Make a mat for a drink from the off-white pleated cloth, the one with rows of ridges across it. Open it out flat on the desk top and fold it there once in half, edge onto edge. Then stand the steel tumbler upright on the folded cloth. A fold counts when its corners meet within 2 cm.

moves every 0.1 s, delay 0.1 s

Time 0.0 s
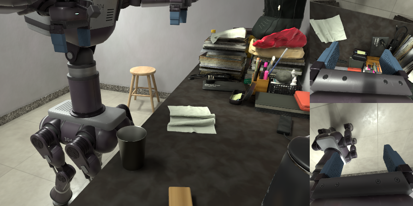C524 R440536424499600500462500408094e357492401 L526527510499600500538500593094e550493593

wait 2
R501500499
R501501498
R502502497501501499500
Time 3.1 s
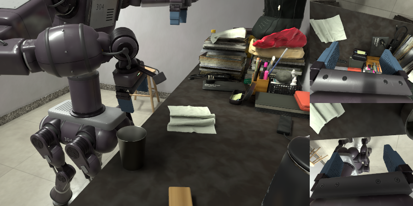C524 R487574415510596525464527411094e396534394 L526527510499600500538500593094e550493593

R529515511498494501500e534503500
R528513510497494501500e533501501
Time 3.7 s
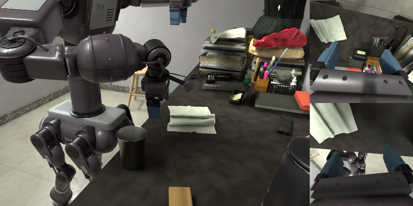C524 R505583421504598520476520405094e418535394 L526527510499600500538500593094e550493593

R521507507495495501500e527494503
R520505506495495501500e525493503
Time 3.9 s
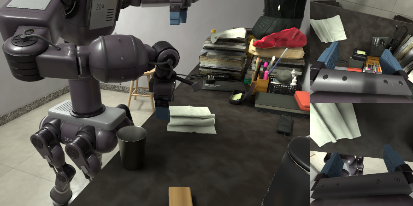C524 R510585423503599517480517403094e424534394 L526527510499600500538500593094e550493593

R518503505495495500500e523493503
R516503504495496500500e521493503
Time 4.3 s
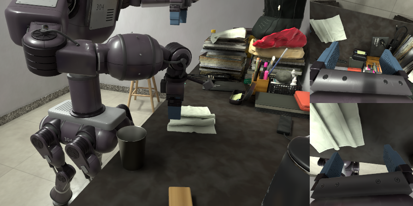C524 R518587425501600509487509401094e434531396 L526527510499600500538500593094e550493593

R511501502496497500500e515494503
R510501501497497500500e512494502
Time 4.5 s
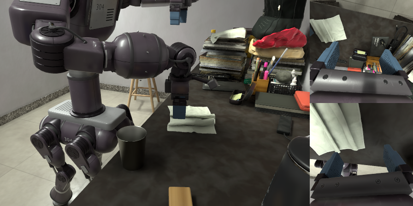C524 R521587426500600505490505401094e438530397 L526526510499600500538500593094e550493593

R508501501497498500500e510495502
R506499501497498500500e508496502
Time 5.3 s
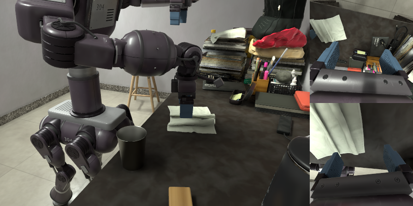C524 R526587426500600500494500400094e444527398 L526527510499600500538500593094e550493593

R503505500 L501506497500508500500
R506511500499500501460 L502513494500516500460
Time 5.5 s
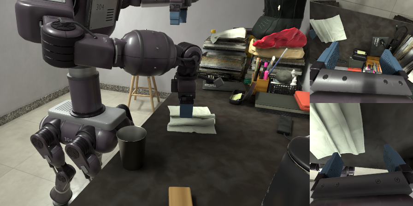C524 R526587426500600500494500400094e444527398 L526527510499600500538500593094e550493593

R510517500499500501460 L503521489500526500460
R513520500500500500460 L504526486500533500460
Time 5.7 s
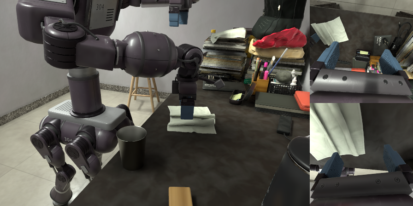C524 R527589426500600500494500400094e445529399 L526529509499600500548500588094e550495592

R512518500 L503528485500536500500
R508514500500500500460 L503529486500537499460
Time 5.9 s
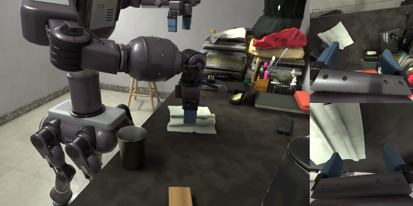C524 R530594426499600500494500400087e448531401 L527535506499600501568500573092e550499589

R504507500499500500460 L503528486499538499460e499512489
R501502500499500500460 L504528486500538500460
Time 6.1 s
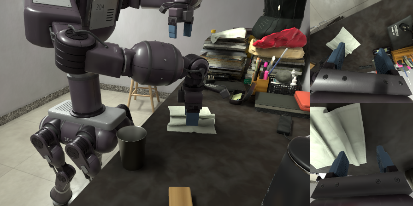C524 R531597426499600500494500400059e449533402 L528541503500600501585500552063e550502586

R500500500500500499460 L504528485500538500460
R500500500500500500470 L503528486500538500460
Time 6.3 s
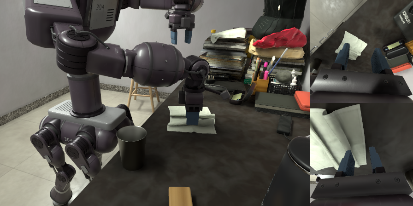C524 R532597426499600499494499400030e450533402 L528547500500600500596500526044e550505584

R500500500500500500500 L503527486499538500470
L503528485499538500500
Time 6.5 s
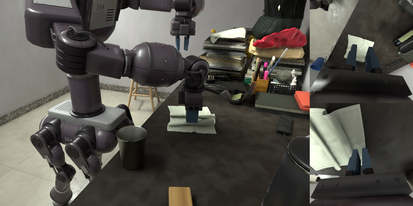C524 R532598426499600499494499400001e450533402 L529553497500600501600500498015e549508581

L503529485500538499500
L503528485500539499500e496508486
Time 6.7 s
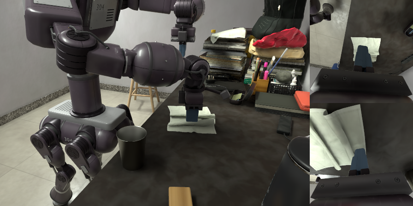C524 R532597426500600499494499400000e450533402 L530559494499600500596501471000e548511579

L504527487500538500500e496506487
L504526487500538500500
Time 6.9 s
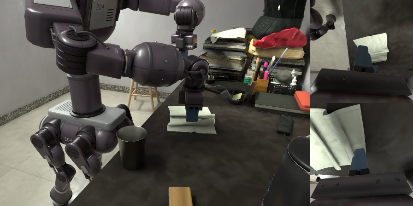C524 R532597426500600499494499400000e450533402 L530565490500600500583500445000e547513576

L503527486500538500500
L503527486500538500500
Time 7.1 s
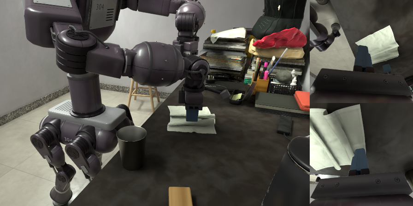C524 R532597426500600499494499400000e450533403 L531571488500600500565500424000e546515573

L503526486500538500500
L504526485499536499500
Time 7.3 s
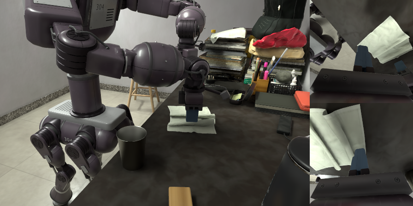C524 R532598426500600500494499400000e450533403 L532577485499600501541501409000e545517569

L505532481499528499500
L505538478500518500500
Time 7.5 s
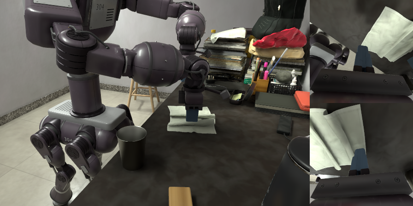C524 R532597426500600499494499400000e450533403 L533583481500600500515500401000e544519566

L504534480500510500500
L503524486500507500500
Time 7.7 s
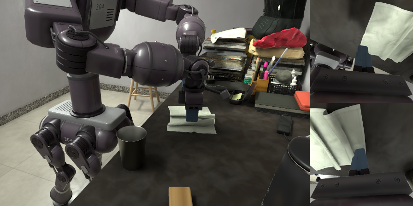C524 R532597426500600499494499400000e450533403 L534591477500600500500500400000e541524561

L502512493
hold
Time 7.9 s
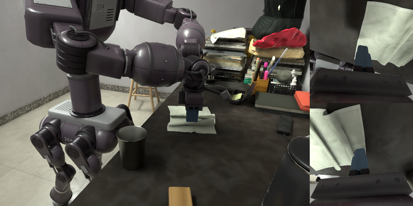C524 R532597426500600499494499400000e450533403 L534596474500600500495500400000e539527557

L500500499
hold
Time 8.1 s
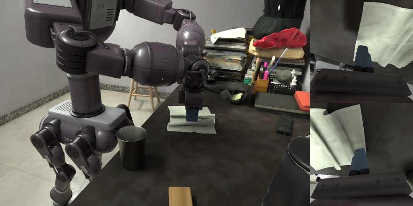C524 R532597426500600499494499400000e450533403 L535597473500600500494500400000e538527556

R500501500 L500501500
R500507500 L500507501
R500514499 L500514502e499504500
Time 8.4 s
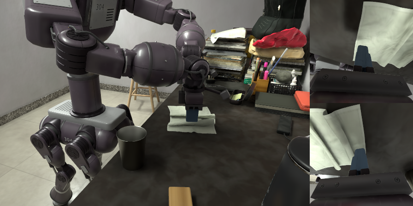C524 R532597426500600499494499400000e450533403 L535597473500600500494500400000e538527556

R500519499 L500519502
R501520499 L501520501
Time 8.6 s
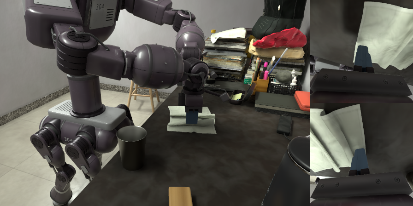C524 R532600426500600500494500400000e450535403 L534600473500600500494500400000e538528556

R500517500 L500517501
R500513500 L500512500
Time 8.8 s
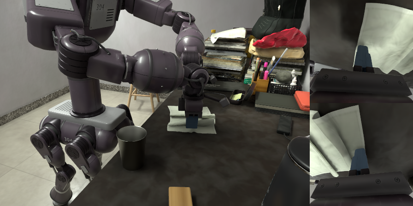C524 R532605426500600500494500400000e450537404 L535605473500600500494500400000e537531556

R500510499 L500510500
R499509500 L500509500
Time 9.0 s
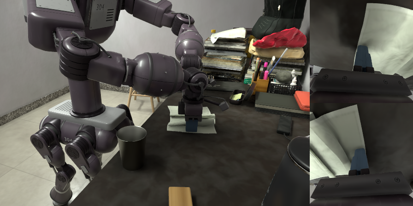C524 R532607426500600500494500400000e450538405 L535607473500600500494500400000e536532556

R499510500 L500509500
hold
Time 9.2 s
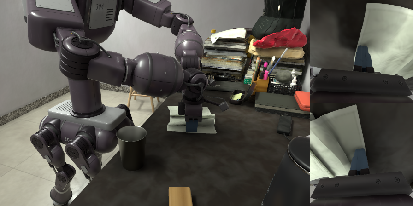C524 R532607426500600499494499400000e450538406 L535608473500600500494500400000e535532555

hold
R499506498 L500505508
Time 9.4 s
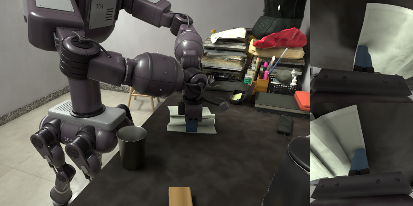C524 R532607426500600499494499400000e451538406 L535608473500600500494500400000e535532555

R499503497 L500503515
R499502495 L502502522
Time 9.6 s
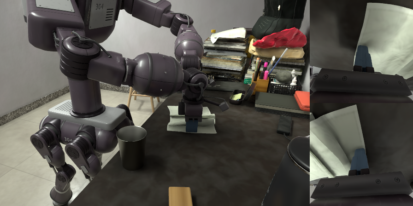C524 R532607426500600499494499400000e451538406 L534608474500600500494500400000e536532556

R499502492 L503502525
R499502492 L503502527
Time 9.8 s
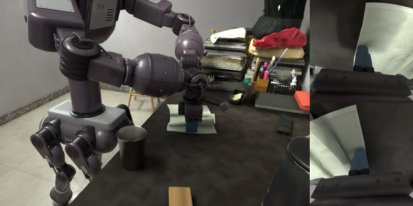C524 R532607425499600500494500400000e450538405 L535608478500600500494500400000e538532560

R499502493 L502502526
R499502494 L502502523
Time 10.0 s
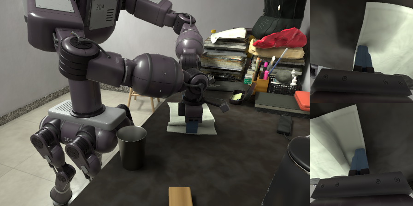C524 R532607424500600500494500400000e450538405 L535608484500600500494500400000e540532566

R500502494 L501502519e505495516
L501502511
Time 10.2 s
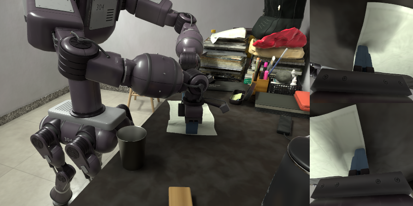C524 R531607423500600500494500400000e449538404 L535608489500600500494500400000e541532570

hold
L500502501
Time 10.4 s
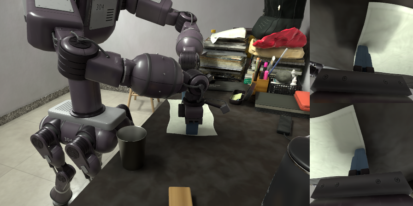C524 R532607422500600500494500400000e449538404 L536608491500600500494500400000e542530572

hold
R500501500 L500501501
R500494500 L500496501
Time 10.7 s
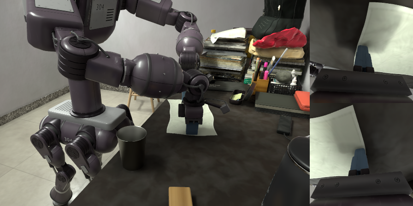C524 R532607422500600500494499400000e449538404 L536608491500600500494500400000e542530572

R499485504500500500525 L502489501500500500525
R497480518e500490496 L509482500
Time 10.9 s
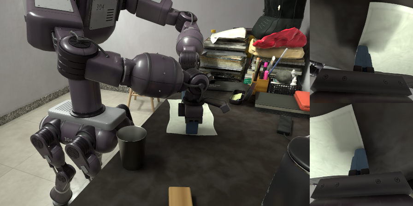C524 R532606422500600500494500400000e449537404 L536606491500600500494500400000e543530573

R494484533e502493499 L516480499
R492492544 L527487497
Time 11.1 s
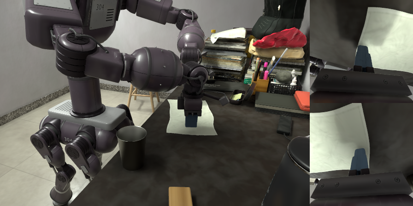C524 R531601427500600499494499400000e449535403 L538602491500600500494500400000e543528574

R491499550 L533496497
R491501553 L529500498
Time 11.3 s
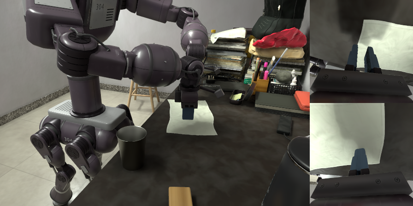C524 R529600437500600499494499400000e450535404 L545600491500600500494500400025e544525573

R491500553 L520499498
R490500552 L510500499
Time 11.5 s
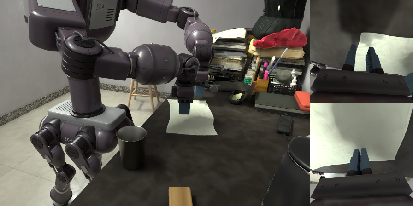C524 R527600448500600499494499400011e451537405 L550600490500600500494500400025e544525573

R490501552501500501500 L503501500
R491502553
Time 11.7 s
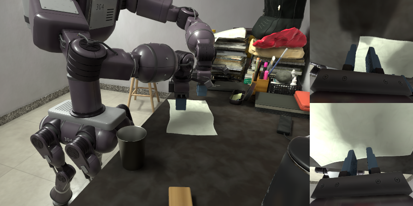C524 R525599459500600499494499400025e454540408 L552599490500600500494500400025e544525572

R491501553e518511519
R490500552
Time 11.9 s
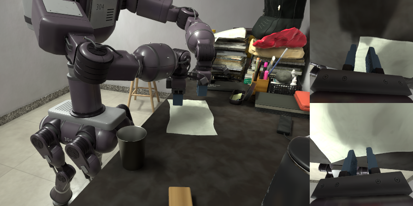C524 R523600471500600500494500400025e457543412 L552599490500600500494500400025e544525572

R491500549
R493501541
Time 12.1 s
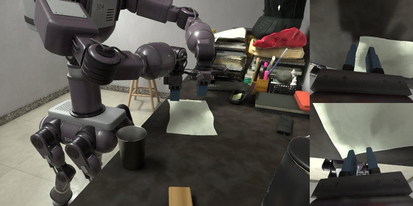C524 R521599482500600500494500400025e461545416 L552599490500600500494500400025e544525572

R495501529
R497500515
